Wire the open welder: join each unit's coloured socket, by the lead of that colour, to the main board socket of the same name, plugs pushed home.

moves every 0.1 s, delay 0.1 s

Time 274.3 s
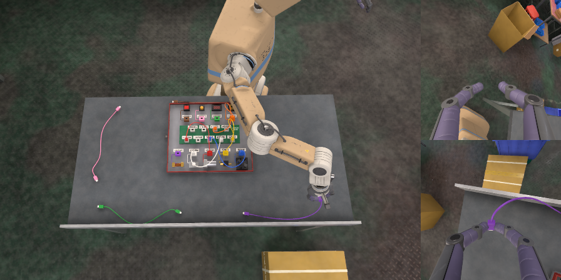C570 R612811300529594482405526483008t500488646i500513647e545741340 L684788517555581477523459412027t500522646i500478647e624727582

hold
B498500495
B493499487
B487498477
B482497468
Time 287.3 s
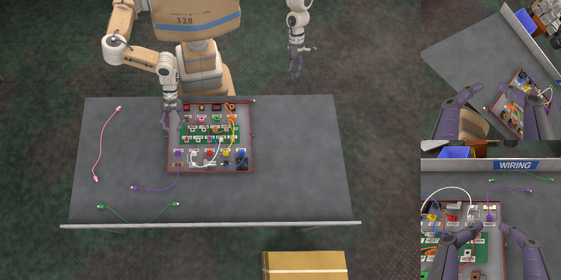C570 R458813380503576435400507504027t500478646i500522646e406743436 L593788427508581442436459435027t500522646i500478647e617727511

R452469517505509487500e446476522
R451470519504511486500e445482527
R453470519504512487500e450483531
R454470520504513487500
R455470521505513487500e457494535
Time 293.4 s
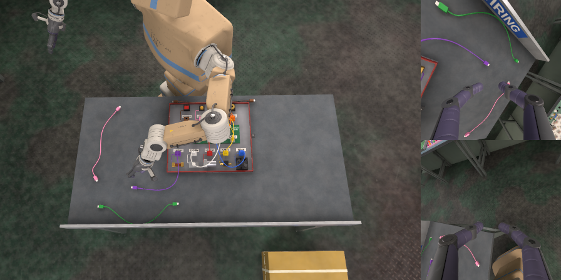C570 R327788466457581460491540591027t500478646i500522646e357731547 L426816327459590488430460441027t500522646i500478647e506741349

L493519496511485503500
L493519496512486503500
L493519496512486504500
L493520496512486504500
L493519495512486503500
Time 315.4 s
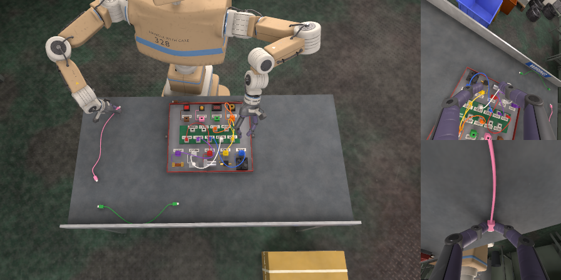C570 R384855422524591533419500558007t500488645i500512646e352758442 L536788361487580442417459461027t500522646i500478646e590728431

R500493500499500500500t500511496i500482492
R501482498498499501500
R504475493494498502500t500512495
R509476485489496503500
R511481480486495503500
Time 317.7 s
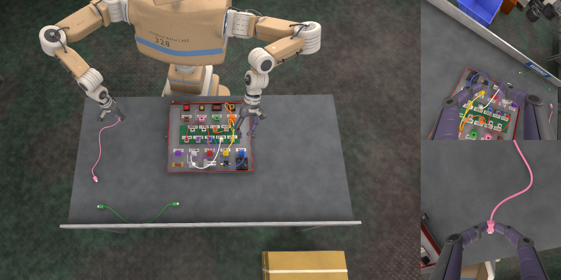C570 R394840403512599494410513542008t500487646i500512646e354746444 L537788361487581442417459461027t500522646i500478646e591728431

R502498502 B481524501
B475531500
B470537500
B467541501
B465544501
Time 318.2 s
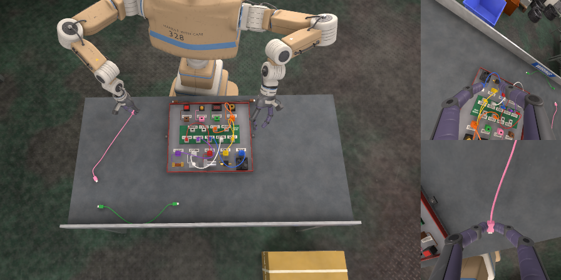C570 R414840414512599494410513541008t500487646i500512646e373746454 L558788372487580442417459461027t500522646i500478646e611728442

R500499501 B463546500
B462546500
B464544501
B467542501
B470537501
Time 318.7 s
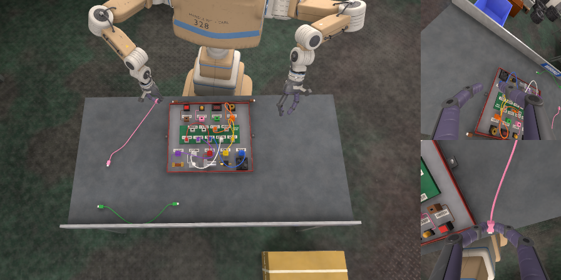C570 R441840428511599494410513541008t500487646i500512646e400746469 L585788387487580442418459461027t500522646i500478646e638728457

B475531501
B481524500
B487516500
B494507500
hold
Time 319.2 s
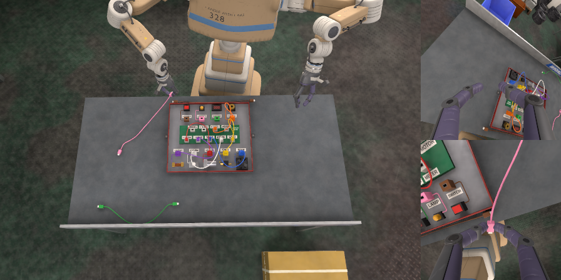C570 R454840435511599494410513541008t500487646i500512646e412747475 L598788394487580442418459461027t500522646i500478646e649728464

hold
hold
hold
hold
hold
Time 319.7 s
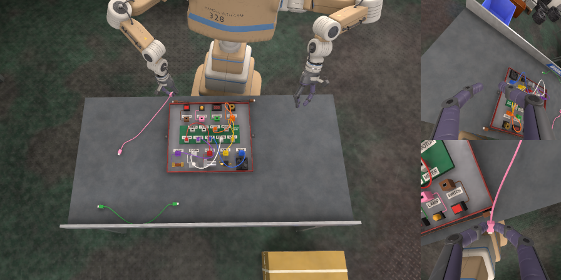C570 R454840435512599494410513541008t500487646i500512646e413746476 L598788394487580442418459461027t500522646i500478646e650728464

hold
R503496495496499501500
R508493489491497502500
R512489484487495503500
R514488481484494504500
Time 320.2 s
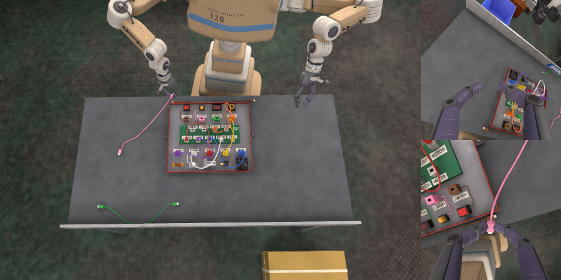C570 R456838430509598484408515536008t500487646i500512646e414745475 L597788394488580442418459461027t500522646i500478646e650728464

R514488480482494504500
R514488481482495504500
R515488484483495504500
R516489486483494504500
R516490488483494504500
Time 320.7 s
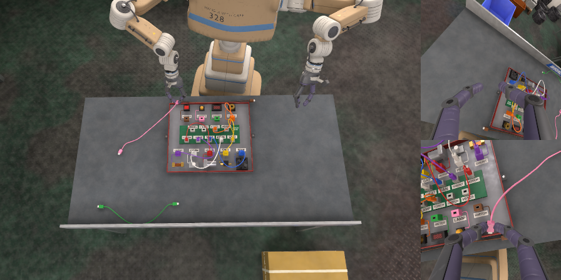C570 R464832420506589455404517521008t500487646i500512646e417744473 L597788394487580442418459461027t500522646i500478646e650728464

R516491489483494504500
R517493490482494504500
R518496491483495504500
R519499491483495504500t500514494i500480490e517511486
R520503492483496505500t500512495i500482492
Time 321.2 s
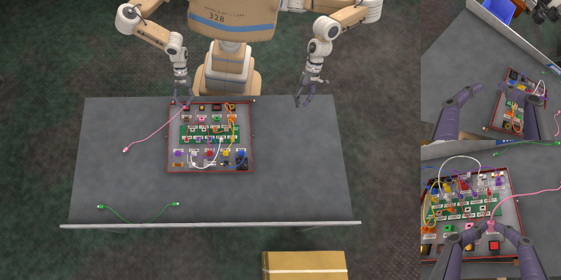C570 R474829413505571430401513506008t500487646i500512646e424747467 L597788394488580442418459461027t500522646i500478646e650728464

R521506493482497506500t500515493i500478489
R523510494482498506500t500513494i500480490
R525514496483499507500t500516492i500477488
R526515498483500507500t500519491i500473485
R525514500485501506500t500521489i500470482
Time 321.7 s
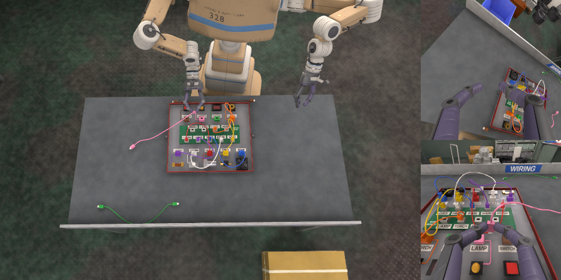C570 R487835409501547412400502500008t500488646i500512646e442766459 L598788394487580442418459461027t500522646i500478646e650728464

R518511501489502505500t500523487i500466479e517546503
R508506502494501503500t500526485i500464476e508521503
R502501502t500525486e506503500
Rt500523488i500466479e504496498
Rt500517492i500474486
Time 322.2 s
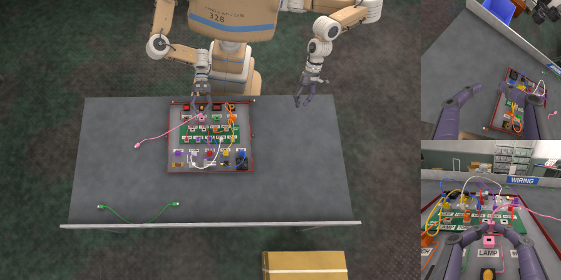C570 R492838408498538408400498501007t500488645i500512646e446779460 L597788394487580442418459461027t500522646i500478646e650728464

Rt500511496i500482492
hold
hold
hold
hold
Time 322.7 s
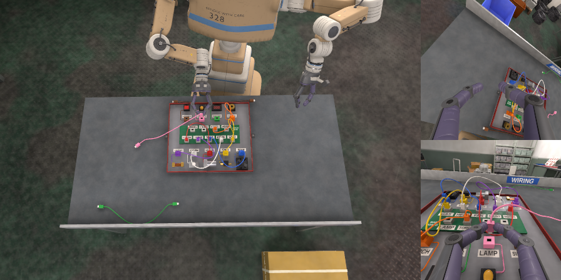C570 R492838408498538408400498501008t500487646i500512646e446778460 L597788394487580442418459461027t500522646i500478646e650728464

hold
hold
hold
hold
hold
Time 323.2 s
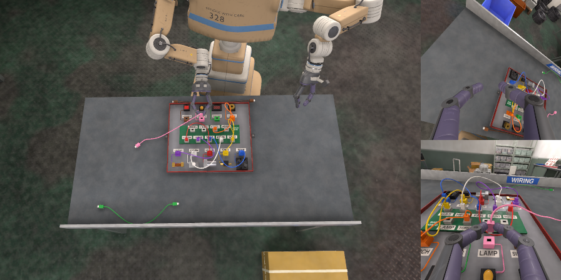C570 R492838408498538408400498501008t500487646i500512646e446778460 L597788394487580442418459461027t500522646i500478646e650728464

R500504505496500500500
R500509508491500500500
R500511510489500500500
R500511509490500500500
R500510504494500500500
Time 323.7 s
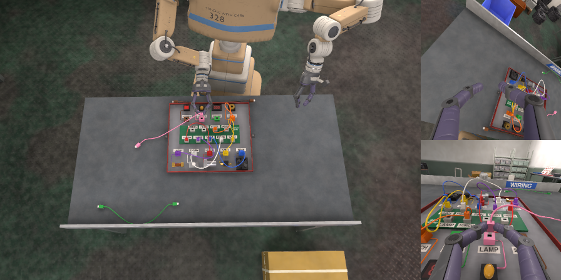C570 R492843411498525403400498501008t500487646i500512646e452784460 L598788394487580442418459461027t500522646i500478646e650728464

R499507497
R499505495
R499503496
R499503498
R499503498
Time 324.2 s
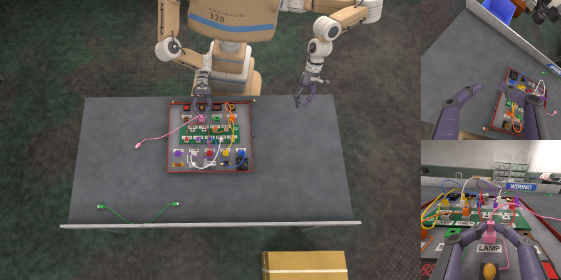C570 R492846409498523403400498501008t500487646i500512646e458783460 L598788394487580442418459461027t500522646i500478646e650728464

R499504500
R500505501t500514493i500481491
R499507502t500517492i500477489
R499508501t500519491i500473486
R499508501t500521489i500470483
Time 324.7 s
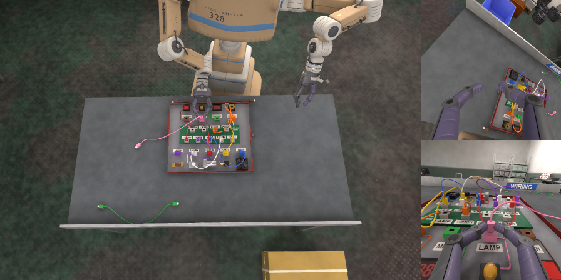C570 R492848409498523403400498501008t500488646i500512646e461783460 L598788394487580442418459461027t500522646i500478646e650728464

R499508501t500523488i500466480
Rt500526485i500464477
hold
hold
Rt500525486
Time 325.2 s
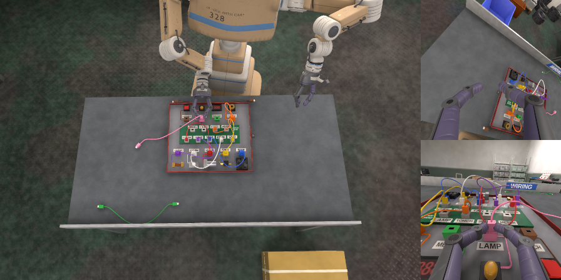C570 R492849409498522402400498501007t500489645i500512645e462783460 L598788394487580442418459461027t500522646i500478646e650728464

hold
Rt500524487i500465479e509505502
R498504501t500512495i500482492 L498499501500499500500
R499501501t500499500i500500501 L497500501501498501500
R499499501t500498500i500502500 L495502501501496502500
Rt500496500i500504500 L494503502501495503500
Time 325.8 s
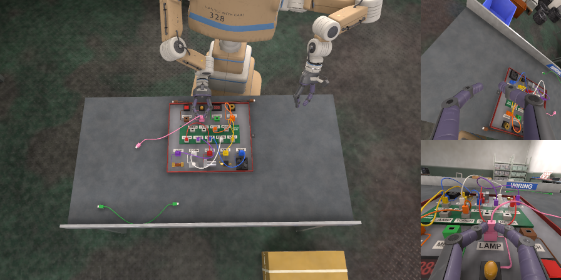C570 R492849409498523403400498501010t500487645i500513646e462785460 L597789394488581442419458459027t500522646i500478646e649728463

R499498502t500493500i500507500 L494503504502495503500
R499497503499500500500t500492500i500508500 L493503504502495503500
R500490507i500505501 L493503504502494503500
R500479513t500497501e474503503 L493504503502494503500
R496466515501500499500e458505507 L493504502502494502500
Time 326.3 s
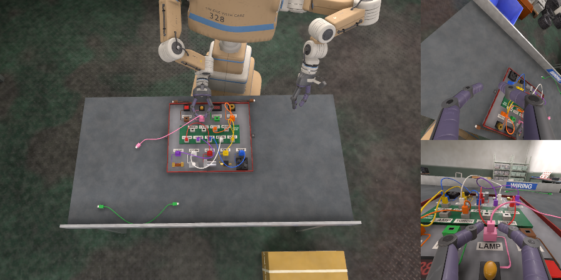C570 R492846410498523403400498502027t500478645i500521646e455786461 L594792395489582444426456449027t500522646i500478646e646727460

R492455514502501497500 L493504502501495502500
R479455509504501493500 L494504503501495503500
R464461503507502489500 L494503503502494503500
R456467501510503487500 L494503502502494503500
R455472501511504487500 L494504502502494503500
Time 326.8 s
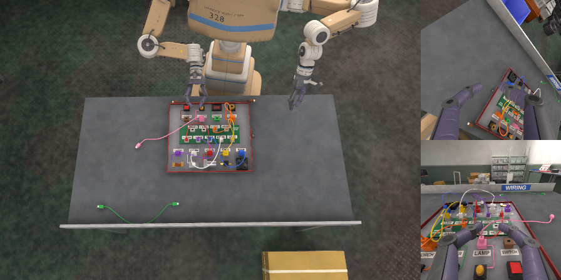C570 R481827414499533406401510505027t500478646i500521647e425782469 L591794395491584446434454440027t500522646i500478646e643726458

R461476502510505488500e458481523 L495503502501495503500
R472481504508504491500e480479510 L496502502501496502500
R476484504507505493500e493464497 L496502502501497501500
R478484503506506494500e491459501 L497501501501497501500
R473481504508508493500e482458513 L497502501501497502500
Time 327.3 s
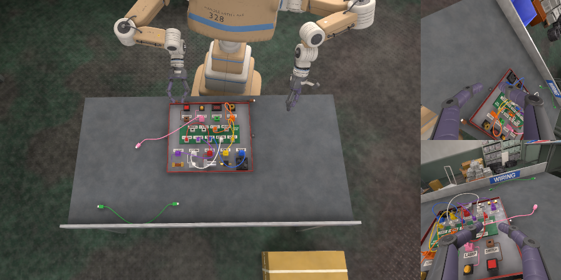C570 R463817415499548412405526516027t500478646i500521647e412766474 L588797395492585447441453434027t500522646i500478646e640726456

R465475506510509491500e474452527 L495503502501496503500
R463472508511510490500e475451534 L494503503501495503500
R464471510512511490500e479459536 L494503503502494503500
R464469510512512489500e484467535 L494503502502494503500
R465472510512512490500e487475533 L495504501502494502500
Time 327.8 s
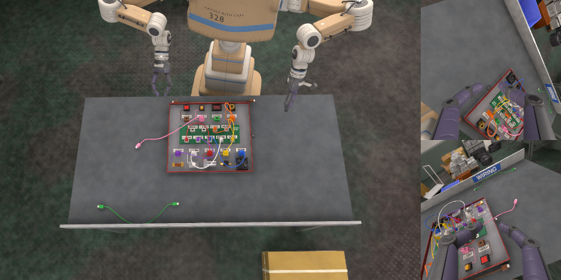C570 R446805418494562422414536535027t500478646i500521647e402746488 L586799396492585449449452429027t500522646i500478646e638726454

R465471511511512490500e491479530 L495504501501494502500
R465470511511512490500e494478529 L495504502501494503500
R471475510510511491500e499480521 L495503502501496503500
R478480508508509493500e501484514 L496502501501497502500
R486487505505505496500e502490507 L498501501501498501500
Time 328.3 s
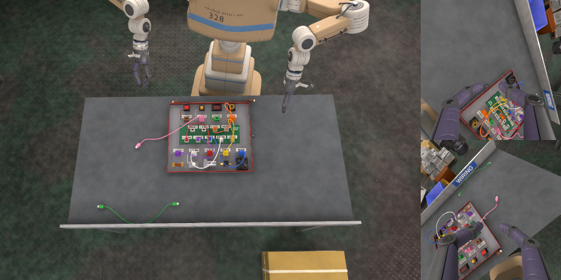C570 R427790424492579439433541562027t500478646i500521647e397733506 L583802396493587450459452422027t500522646i500478646e635727451

R495495503502502499500
hold
R501498501
hold
hold
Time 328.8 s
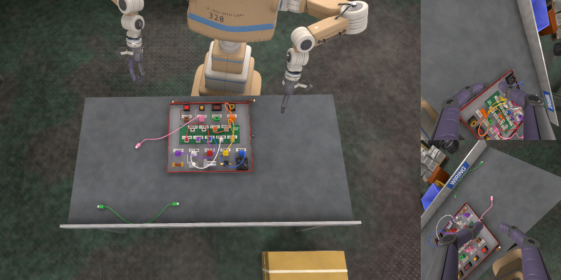C570 R424788424492581442436541565027t500478646i500521647e397731507 L582802396493587451461453421027t500522646i500478646e634727451

R501499501
R502499501
hold
R502498502
hold
hold
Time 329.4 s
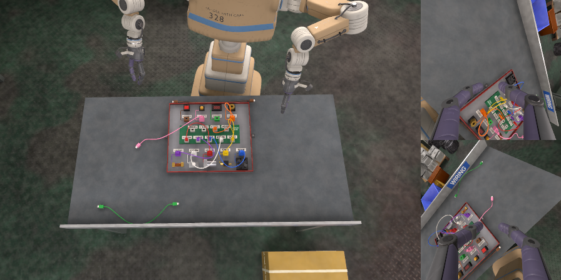C570 R425788424492581442436541565027t500478646i500521647e397731507 L582802396493587451460453421027t500522646i500478646e634727451

B500500499
B502500493
B506499483
R500499500 B510498473
B513498463
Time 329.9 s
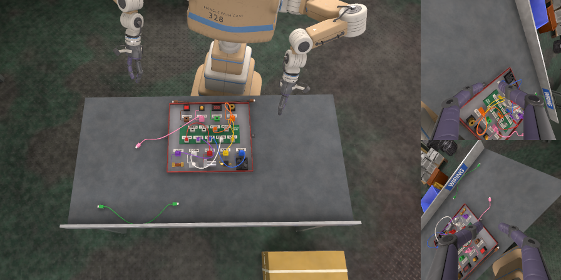C570 R420788427489581442439541568027t500478646i500521647e396731510 L576802392491587451457452423027t500522646i500478646e630727444

B516497452
B519496444
B522496437
B524495431
B526494425
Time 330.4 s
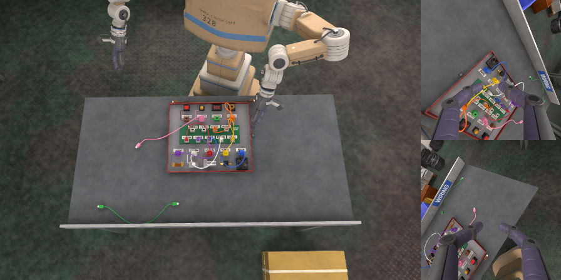C570 R400788441479581445453541578027t500478646i500521647e393731525 L547802377482587454443453433027t500522646i500478646e613727422

B527494422
B528494420
B528494419
B527494420
B526495424
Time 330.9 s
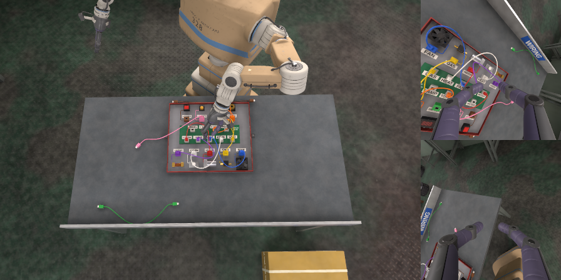C570 R373788473462581455480541589027t500478646i500521647e393731557 L491802365468587462425453454027t500522646i500478646e564727384

B525495428
B524495431
B521496439
B518496447
B515497455
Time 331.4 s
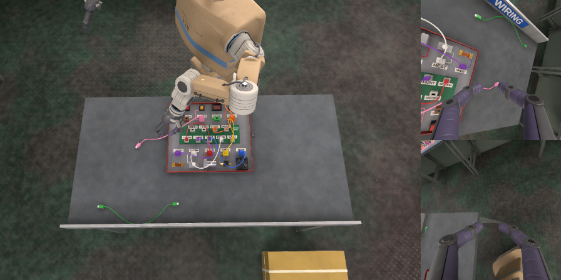C570 R360788501452581465502541591027t500478646i500521647e401731578 L449802368460587471416453474027t500522646i500478646e525727369

B512498465
B509499475
B505499485
hold
hold
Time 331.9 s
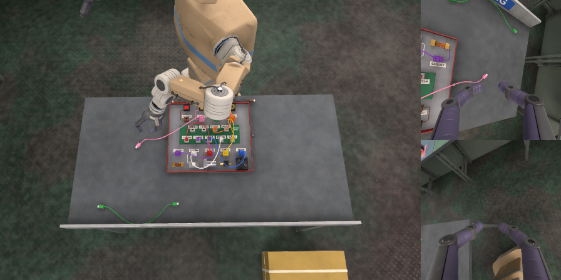C570 R357788512450581469510541591027t500478646i500521647e404731585 L435802372458587474414453481027t500522646i500478646e510727366

hold
hold
hold
L501499500
hold
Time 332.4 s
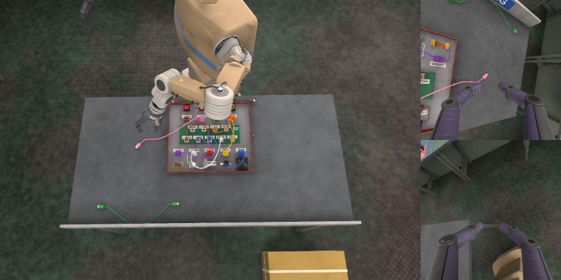C570 R357788512450581469510541591027t500478646i500521647e404731585 L435802371458587474414453481027t500522646i500478646e511727366

hold
hold
L499502501502496501500
L497506501504491501500
L495510501506486502500
L494512502507484502500
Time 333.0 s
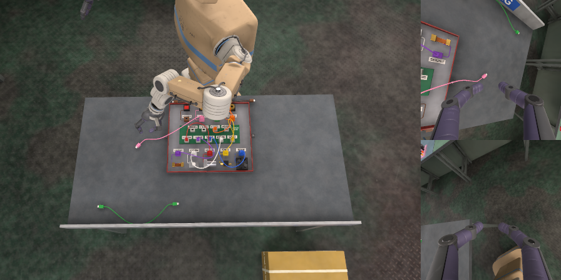C570 R358788512450581469510541591027t500478646i500521647e404731585 L434804372459587474417453471027t500522646i500478646e509727366

L494513502508483502500
L493513502508482503500
L493513502508482503500
L493513503508482503500
L494513503508483503500
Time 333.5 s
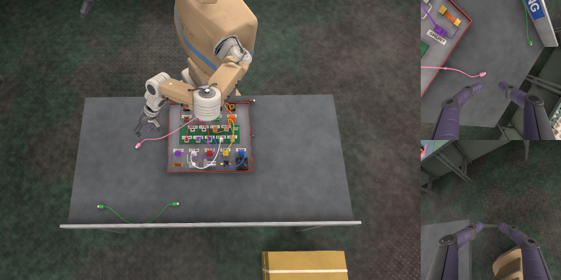C570 R357788512450581469510541591027t500478646i500521647e404731585 L430813373464590474436456437027t500522646i500478646e500732368

L494513503507483502500
L493513502507482502500
L493513502507483503500
L494513502507483503500e489509503
L494513502507482503500e488509504
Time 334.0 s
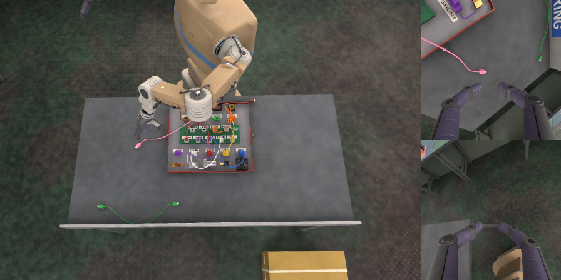C570 R357788512450581469510541591027t500478646i500521647e404731585 L426820374468592476462464415027t500522646i500478646e493737369

L494513501507482503500e489510504
L495514501507482503500
L495513501507482503500
L494513501507482503500
L495513500507483503500
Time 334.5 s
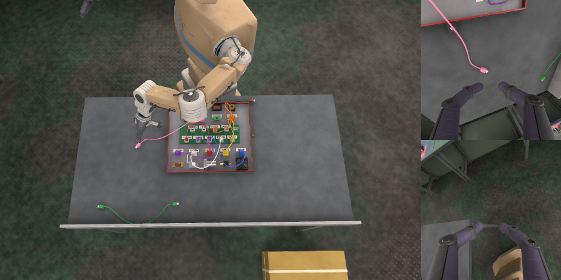C570 R357788512450581469510541591027t500478646i500521647e404731585 L422828374472593478495475403027t500522646i500478646e488743371

L495513500507482503500
L495513500506482503500
L495513501506482503500
L495512501506483503500
L495513500507482503500
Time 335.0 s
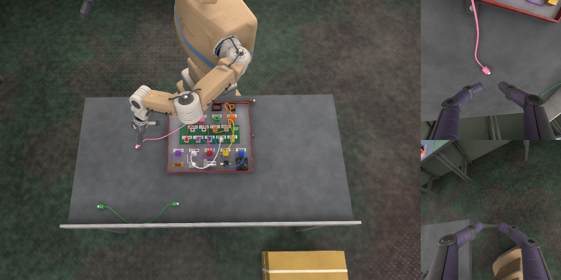C570 R357788512450581469510541591027t500478646i500521647e404731585 L418836375474594480528488405027t500522646i500478646e484750372

L495513500507482503500
L496512500506483503500
L497510500505486503500
L498507500504489502500
L499503500502494501500
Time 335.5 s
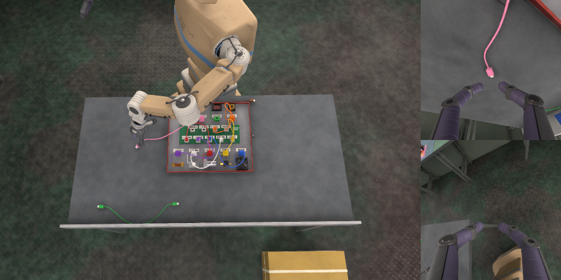C570 R357788512450581469510541591027t500478646i500521647e404731585 L416843374475595483555499416027t500522646i500478646e482756373

hold
hold
hold
L502503500497496504500
L502507500495492507500
L502509501494490508500
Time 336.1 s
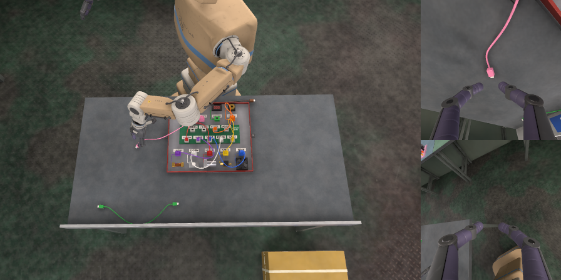C570 R357788512450581469510541591027t500478646i500521647e404731585 L415845374472593478560499420027t500522646i500478646e482758373

L502508501493490508500e496507503
L501508501493490509500e494508506
L501510501494491508500
L502514501496494505500
L502517500t500495500i500505500
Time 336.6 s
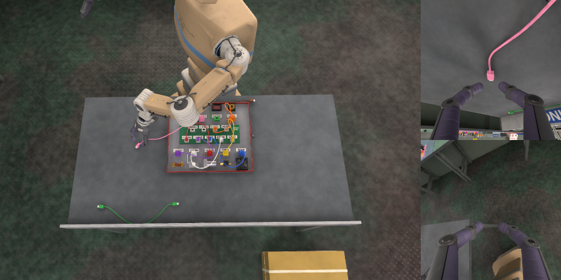C570 R357788512450581469510541591027t500478646i500521647e404731585 L415850374465586463573500431027t500522646i500478646e480763375

L502515500
L501509500t500495500i500505500
L501504500t500495500i500505500
Lt500495500i500505500
Li500505500
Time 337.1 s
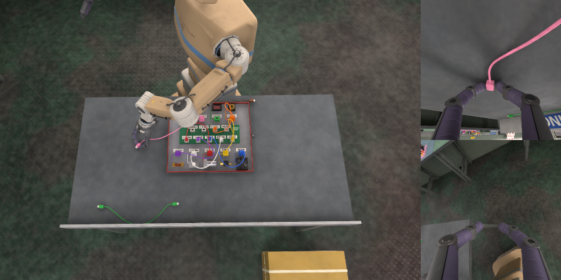C570 R358788512450581469510541591027t500478646i500521647e404731585 L415855374465586462573500432015t500516646i500485647e479766376

Lt500494500i500505500
Lt500494500i500505500
Lt500493497i500508496
Lt500483491i500523488
Lt500474485i500534478
